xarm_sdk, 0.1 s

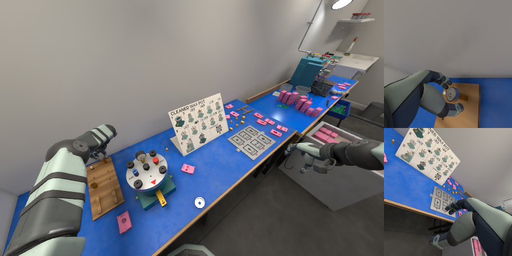R 443 -363 1077, 0 -1 -100, 98 17 0, 65, tips 13 1 105, 20 78 106, 6 78 106, -8 34 56. L 531 569 872, -1 0 -100, 1 -100 0, 45, tips 13 -10 104, 20 -68 105, 5 -68 105, -8 -34 55. Base. Camera 138 7 1501, 74 6 -67, 8 -100 0
right.set_servo_cartesian([442.9, -363.4, 1077.3, -180.0, 0.8, 100.0])
right.set_gripper_position(680)
right.move_thumb(12.6, 0.8, 104.5)
right.move_index(20.0, 77.9, 105.7)
right.move_middle(5.5, 77.8, 105.5)
right.move_ring(-8.1, 33.9, 55.6)
left.set_servo_cartesian([530.7, 569.3, 872.3, -180.0, 0.5, 0.8])
left.set_gripper_position(479)
left.move_thumb(12.9, -10.4, 104.3)
left.move_index(19.8, -68.5, 105.2)
left.move_middle(5.0, -68.5, 105.2)
left.move_ring(-8.0, -33.9, 55.0)
base.move(0.0, 0.0, 0.0)

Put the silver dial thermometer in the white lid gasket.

right.set_servo_cartesian([443.0, -363.4, 1077.2, -180.0, 0.7, 100.0])
right.set_gripper_position(684)
right.move_thumb(12.7, 0.6, 104.5)
right.move_index(20.0, 78.1, 105.7)
right.move_middle(5.5, 78.0, 105.5)
right.move_ring(-7.9, 33.7, 55.0)
left.set_servo_cartesian([530.9, 568.9, 872.4, -180.0, 0.5, 0.8])
left.set_gripper_position(433)
left.move_thumb(12.9, -15.4, 104.3)
left.move_index(19.8, -64.5, 105.2)
left.move_middle(5.0, -65.4, 105.2)
left.move_ring(-8.0, -34.0, 54.7)
